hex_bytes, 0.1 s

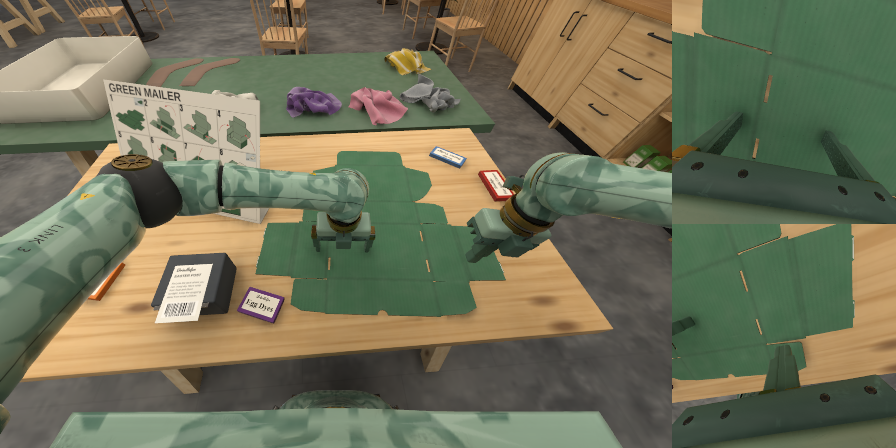R 284 439 245, -16 99 1, 99 16 -3, 0. L 16 515 314, 0 100 9, 100 0 -1, 110. Base. Head 0 53. Camera 530, 0 80 60, 100 0 0

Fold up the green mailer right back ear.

96888582075B81A7F9FFF800800800800800800000800800800800800
